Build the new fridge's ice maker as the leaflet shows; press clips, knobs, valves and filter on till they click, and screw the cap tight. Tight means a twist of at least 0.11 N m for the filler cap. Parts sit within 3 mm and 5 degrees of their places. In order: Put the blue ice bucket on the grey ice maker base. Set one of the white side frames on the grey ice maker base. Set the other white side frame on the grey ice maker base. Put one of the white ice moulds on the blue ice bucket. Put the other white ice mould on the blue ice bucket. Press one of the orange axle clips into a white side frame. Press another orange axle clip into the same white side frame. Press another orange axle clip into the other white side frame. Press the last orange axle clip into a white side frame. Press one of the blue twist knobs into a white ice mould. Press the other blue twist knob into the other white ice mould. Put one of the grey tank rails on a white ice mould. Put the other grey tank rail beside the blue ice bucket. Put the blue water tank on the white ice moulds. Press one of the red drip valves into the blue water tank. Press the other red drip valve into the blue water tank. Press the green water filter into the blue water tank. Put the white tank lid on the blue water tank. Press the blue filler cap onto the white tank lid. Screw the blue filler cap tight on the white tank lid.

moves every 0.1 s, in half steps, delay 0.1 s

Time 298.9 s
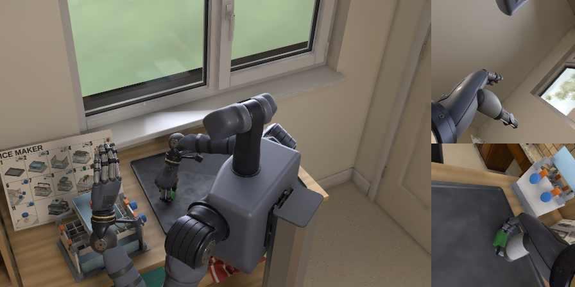C539 R467876625503600508459508409029t515525624i524568626m506569625r490543556l478542551e545808623 L432735519463453580451583526096t515512623i521394624m504394625r487393622l472396602e477834451

Rt501515496i499492498m500494498
Rt500505499i500497499m500498499
Rt500499500i500501500m500501500
Rt500498500i500502500m500502500
Rt500497500i500504500m500503500
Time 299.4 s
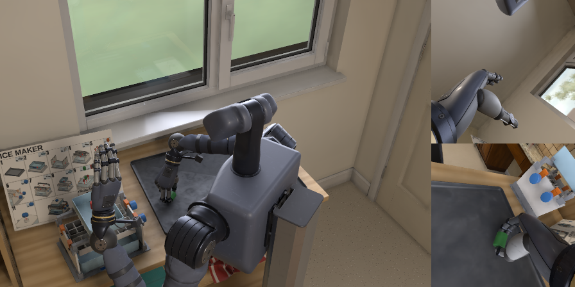C539 R467876625503600508459508409031t514523624i524569626m506570625r490543556l478542551e545808623 L432735519463453580451583526096t515512623i521394624m504394625r487393622l472396602e477834451

Rt500497500i500504500m500504500
Rt501494500i500507500m500506500r500498503l501498503
Rl501497505
Rt501497500r500498507l501498506
Rr500500504
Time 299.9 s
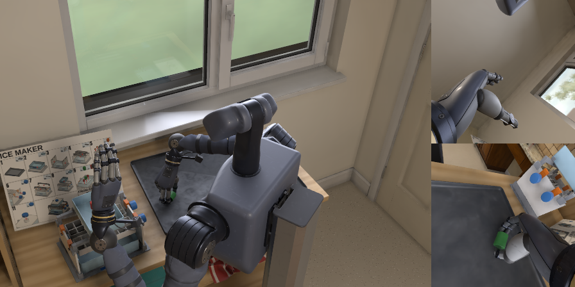C539 R467876625503600508459508409046t515516624i524577626m506577625r490541559l478539554e545808623 L432735520463453580451583526096t515512623i521394624m504394625r487393622l472396602e477834451

R500494500r500500503l500500504
R500474500r500500502l500500502
R502452501l500500502
R502444501r500500502
R500448500r500500502
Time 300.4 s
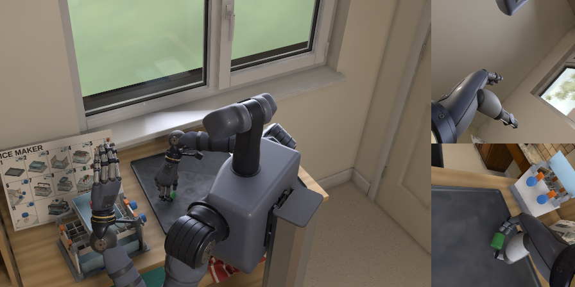C539 R467871625503600508459508409047t515516624i524577626m506577625r490541564l478539559e547806625 L432735520463453580451583526096t515512623i521394624m504394625r487393622l472396602e477834451

R500468500
Rr500499501
R500500500500502500500
hold
hold
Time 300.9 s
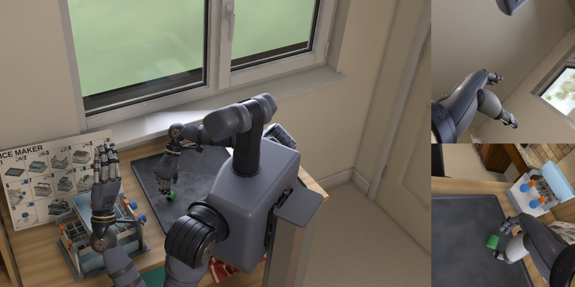C539 R467863625503600508458508410047t515516624i524577626m506577625r490540566l478539560e548804627 L432735520463453580451583526096t515512623i521394624m504394625r487393622l472396602e477834451

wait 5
Rt500499500i500501500m500499500
Rt500494501i498508501m500489495
Rt500484501i495519501m499473479
Rt500477499i493521499m499471464
Rt500479498i494519497m501480462
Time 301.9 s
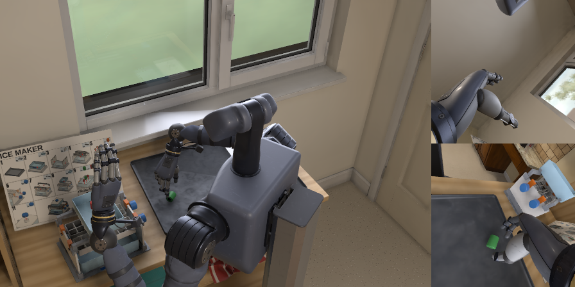C539 R467864625503600508458508410054t515505626i521592627m505556610r490540566l478539560e548804627 L432735520463453580451583526096t515512623i521394624m504394625r487393622l472396602e477834451

Ri496510497m501493473
Rm501498489
Rm500499494
Rm500500497
Rt500504501i500496501
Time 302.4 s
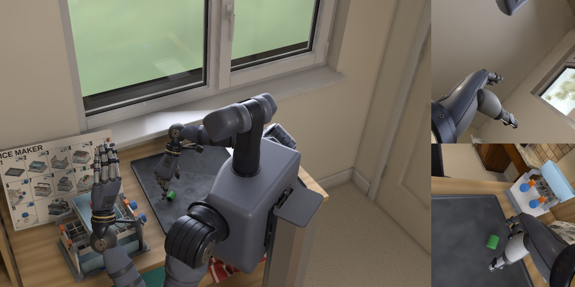C539 R467864625503600508458508410071t515488623i515605624m506543576r490540566l478539560e548804627 L432735520463453580451583526096t515512623i521394624m504394625r487393622l472396602e477834451

R500502500496506500500t500514502i500484502
R499502502492514497500t500516501i500483501
R501502503488522497500t500512500i500487500
R501502503483528496500t500509500i500488500
R501502506482532495500t500512500i500489500
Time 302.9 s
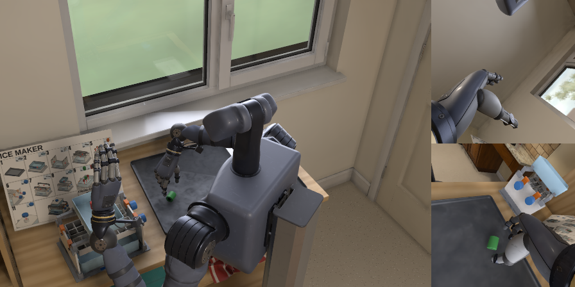C539 R467864625505600500447503415045t515505625i515587625m506544574r490540566l478539560e549805626 L432735519463453580451583526096t515512623i521394624m504394625r487393622l472396602e477834451

R500500504482532495500t500505500i500497500
R501500506482532495500t500499500i500499500
R501502506482532495500t500502500i500497500
R502502504482532495500
R501502503483532494500
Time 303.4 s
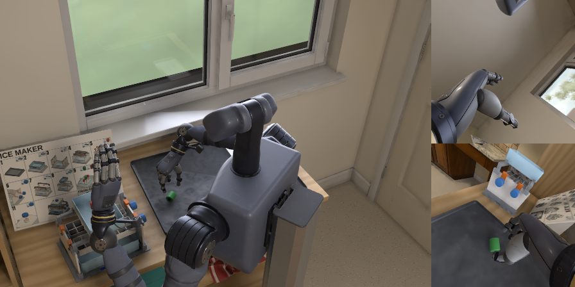C539 R467864625507598480424493436034t515512625i515578625m506544574r490540566l478539560e552807625 L432735520463453580451583526096t515512623i521394624m504394625r487393622l472396602e477834451

R501502506483532494500t500500499i499500500
R502504504482530495500t500507499i500492499m500500499r500500499l501500499
R502504504482530495500t500501500i500499500m500499500r499500500l501500500
R501502503482532495500t500502500i500501500m500500501
R502502504482532495500m500500501r500500501
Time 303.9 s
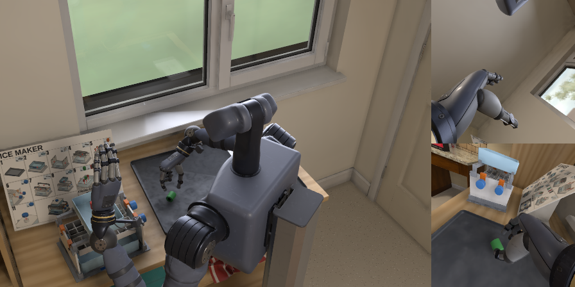C539 R468865626504592462408488463026t515517624i515573625m506543574r490540566l479539559e556809623 L432735520463453580451583526096t515512623i521394624m504394625r487393622l472396602e477834451

R502502504483532496500
R502504504483532496500i500501500
R502502504482532495500
R502502504482532495500
R503504502482530495500
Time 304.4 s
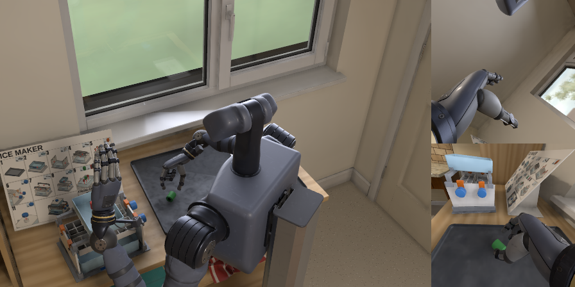C539 R468865626493584447401489495028t515517624i515576625m506543575r490540566l479539560e562811620 L432735520463453580451583526096t515512623i521394624m504394625r487393622l472396602e477834451

R503504502482530495500
R503502502483532494500
R503502502483532494500
R503504502482530495500
R502504501485526498500
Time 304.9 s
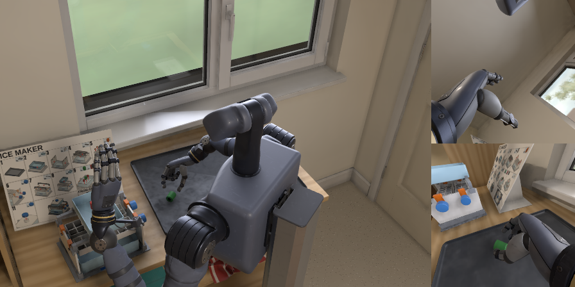C539 R468866627479574436404497528028t515517624i515576625m506543575r490540566l479539560e570812617 L432735519463453580451583526096t515512623i521394624m504394625r487393622l472396602e477834451

R502502501489522498500
R502500501494512498500e512494500
R501500498497504498500
R500500500
hold
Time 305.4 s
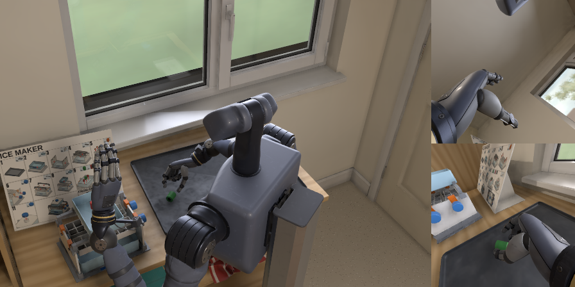C539 R468866627473571434408500538028t515517624i515576625m506543575r490540566l479539560e572812617 L432735519463453580451583526096t515512623i521394624m504394625r487393622l472396602e477833451

hold
R502516501502500501500
R501532503
R499536502
R499530502
R500528500
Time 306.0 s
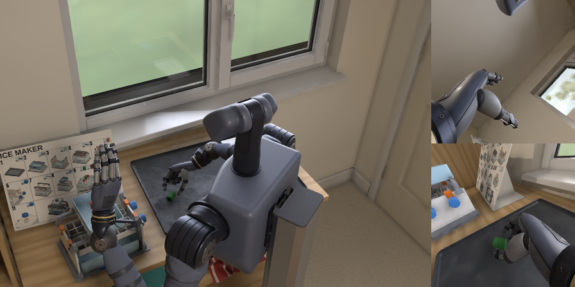C539 R468871627473571435408500538028t515517624i515576625m506543575r490540566l479539560e570814615 L432735519463453580451583526096t515512623i521394624m504394625r487393622l472396602e477833451

R501524498
R501514498
hold
hold
Rt500504500i500496500
Rt500505500
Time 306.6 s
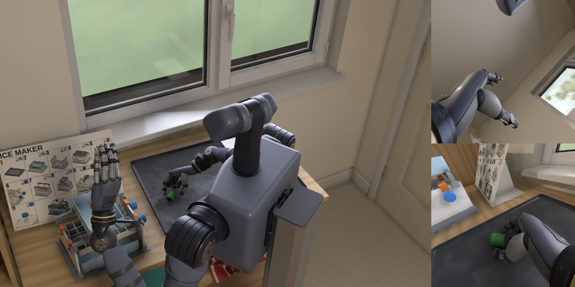C539 R468876627473571435408500538027t515517624i515576625m506543575r490540566l479539560e568816613 L432735520463453580451583526096t515512623i521394624m504394625r487393622l472396602e477833451

Ri500496500
Rt500504500i500496500
Rt500503500i500496500
Rt500503500i500496500
Rt500503500i500496500
Rt500504500i500496500
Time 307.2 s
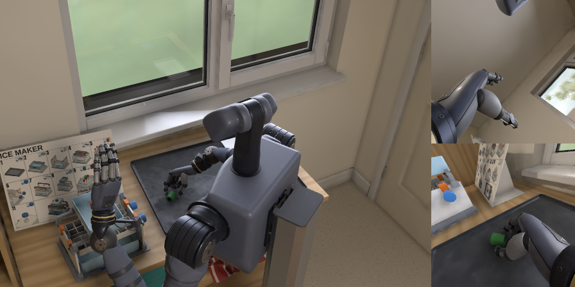C539 R468876627473571435408500538017t515524624i516569625m506543575r490540566l479539560e568816613 L432735520463453580451583526096t515512623i521394624m504394625r487393622l472396602e477833451

Ri500496500
Ri500497499m500500499
Rt500509498i501490497m500500497r500501498l500500498
R500502500t501516495i502484495r500500497
Rt501518495i502483495m500500497r500500497l501500497
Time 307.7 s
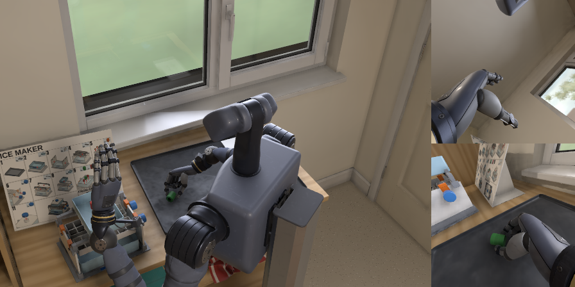C539 R468876627473571435408500538014t515526624i516566625m506543573r490540566l479539559e568816613 L432735520463453580451583526096t515512623i521394624m504394625r487393622l472396602e477833451

R500500500t501518495i502483495m500500497r500500497
Rm500500497r500500497l501500498
Rm500500497r500500497l500500498
Rm500500497r500500497l500500498
R500496500
R500480500502500501500m500500497r500501497l500501498
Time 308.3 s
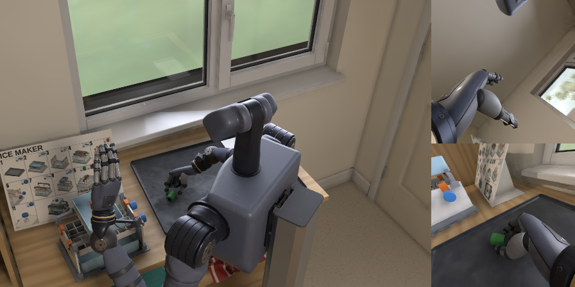C539 R468876627473571435408500538013t515527624i515566625m506544567r490540560l479539554e568816613 L432735519463453580451583526096t515512623i521394624m504394625r487393622l472396602e477833451

R499466497507500500500
R499470497519496496500m500500497l500501498
R499484494529492495500m500501498r499501498
R497490493534492495500
R497492493535492494500m500501499r500501499l500501499
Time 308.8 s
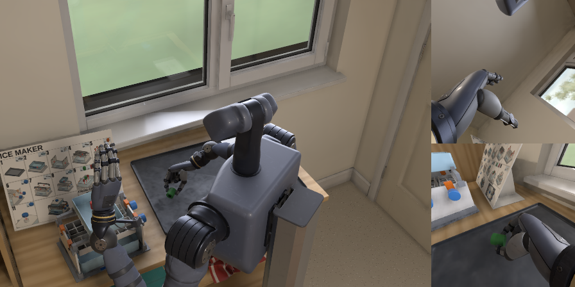C539 R468871627478583450406495534013t515527624i515566625m506544563r490541556l479541552e573811617 L432735520463453580451583526096t515512623i521394624m504394625r487393622l472396602e477833451

R498492496538492493500
R499494494538492493500r500502499
R498496492536492492500
R500496493538492493500
R499494494538492493500
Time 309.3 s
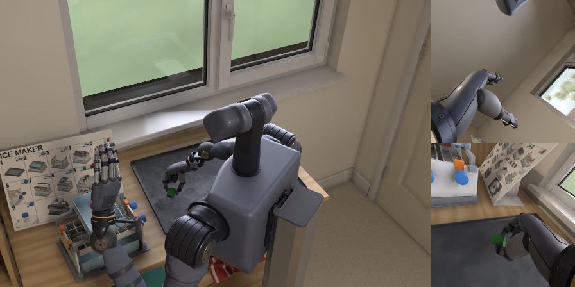C539 R468870627486596477404492525013t515527624i515566625m506545563r490543556l478542551e575808620 L432735520463453580451583526096t515512623i521394624m504394625r487393622l472396602e477833451

R497496493538492493500
R499498494538492493500
R500498493538492493500
R500496493538492493500
R499498494538492493500
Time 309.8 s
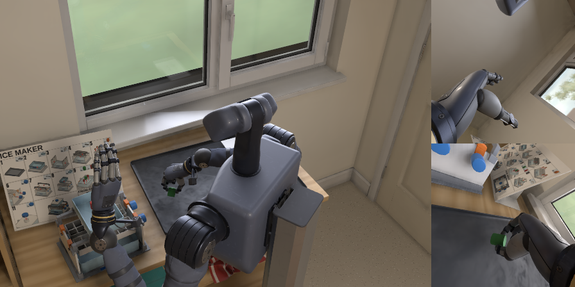C539 R468869626492599511401490514013t515527624i515566625m506545563r490543556l478542551e575811616 L432735520463453580451583526096t515512623i521394624m504394625r487393622l472396602e477833451

R499500494538492493500
R500502493538492493500
R500502493538492493500
R498502492536492492500
R500502493536492492500
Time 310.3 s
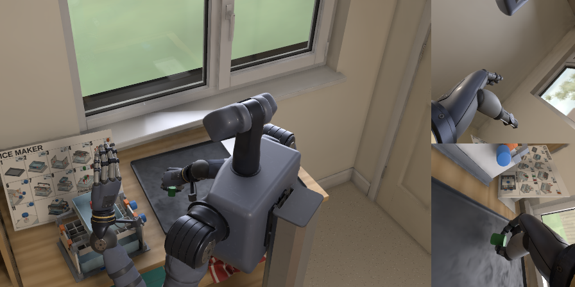C539 R468868626496589545400494504013t515527624i515566625m506545563r490543556l478542551e574817610 L432735520463453580451583526096t515512623i521394624m504394625r487393622l472396602e477833451

R499504494537492495500
R499504494534494495500
R500506496530494493500
R501518498519496496500
R501528498510498499500
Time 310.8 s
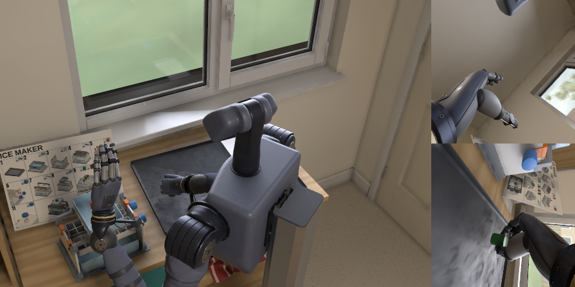C539 R468870625497572570400499496013t515527624i515566625m506545563r490543556l478542551e572822603 L432735519463453580451583526096t515512623i521394624m504394625r487393622l472396602e477833451

R501520498
hold
R500500500
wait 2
R500502500
R500506500
R500510500
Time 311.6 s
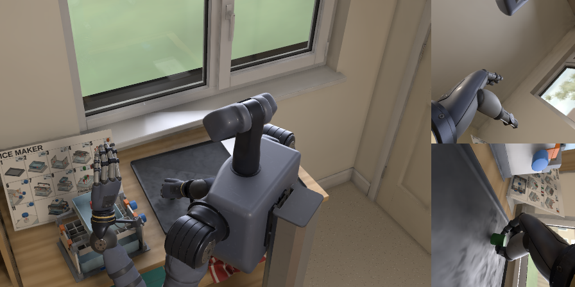C539 R468873625496570571400499496013t515527624i515566625m506545563r490543556l478542551e572823601 L432735520463453580451583526096t515512623i521394624m504394625r487393622l472396602e477833451

R500510500
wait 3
Rt501513497i502487497
Rt501505499i501496499
Rt500499500i500501500
Rt500498500i500502500
Rt500497500i500503500
R500500500t500496500i500504500
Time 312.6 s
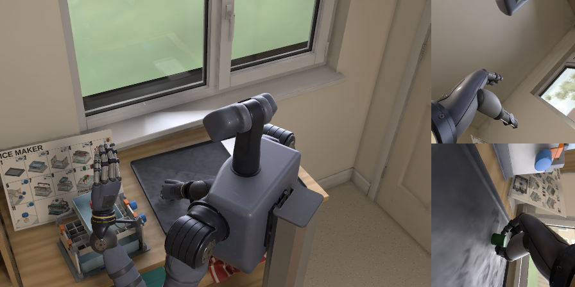C539 R468875625496570571400499496017t514525624i515568625m506545563r490543556l478542551e572824601 L432735519463453580451583526096t515512623i521394624m504394625r487393622l472396602e477833451

Rt500493500i500507500m500499505r500498504l500498504
Rm500499506l500499503
Rm500500506r500498507l501498506
Rt501498500m500500506r500500504
Rm500500505r500500502l500500503
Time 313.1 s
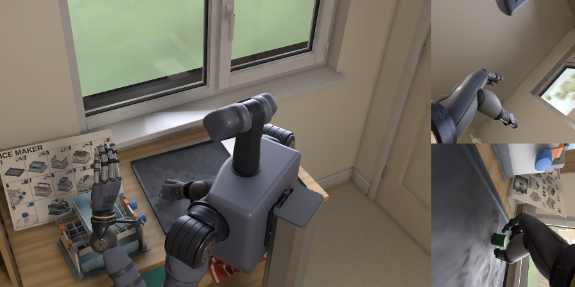C539 R468875625496570571400499496027t514518624i515576625m506544569r490541562l479539556e572824601 L432735519463453580451583526096t515512623i521394624m504394625r487393622l472396602e477833451

Rm500500504r500500502l500500502
Rm500500502
Rr500500502
Rr500500502l500500501
R500496500
R500478500498500499500r500499501
R499460502496502500500
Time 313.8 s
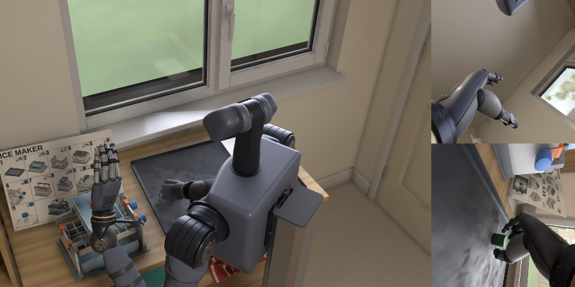C539 R468874625497571571400499496027t515517624i515576625m506544574r490541566l478539559e572823601 L432735519463453580451583526096t515512623i521394624m504394625r487393622l472396602e477833451

R500464504483504501500e500482531
R500478504471504501500
R498486506464504501500
R500488504462506500500
R498486506461506501500
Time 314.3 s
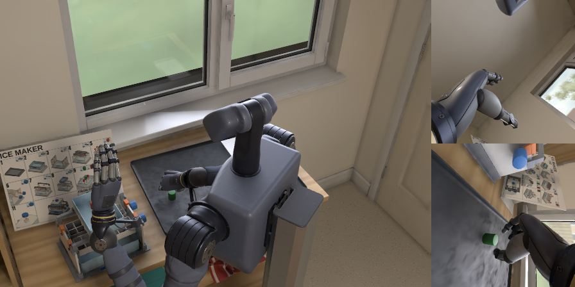C539 R468867626498583556400499499027t515517624i515576625m506544574r490540566l478539559e572819608 L432735519463453580451583526096t515512623i521394624m504394625r487393622l472396602e477834451

R500486507461506501500
R500488507462506500500
R500490507462506500500
R500490507463506502500
R498488506463504502500
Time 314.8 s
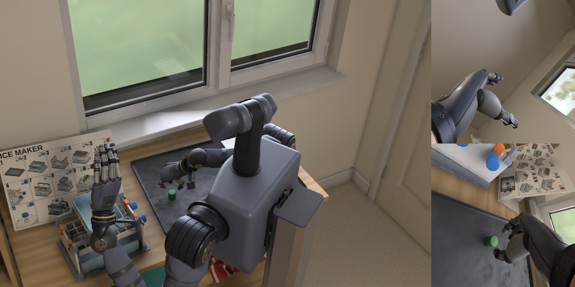C539 R468865626501597524400499505027t515517624i515576625m506544574r490540566l478539559e571812616 L432735519463453580451583526096t515512623i521394624m504394625r487393622l472396602e477834451

R500490504469504500500
R500494504478504500500
R501498503488502500500
hold
hold
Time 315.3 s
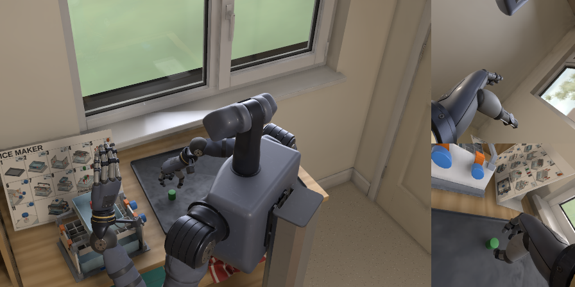C539 R468863627500600500400500509027t515517624i515576625m506544574r490540566l478539559e571809620 L432735520463453580451583526096t515512623i521394624m504394625r487393622l472396602e477834451

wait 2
Rt500499500i500502500m500500501
Rt500493502i502509502m499501512
Rt500483502i504516502m498514535
Rt500476499i505523499m499537546
Rt500479497i506520498m501557536
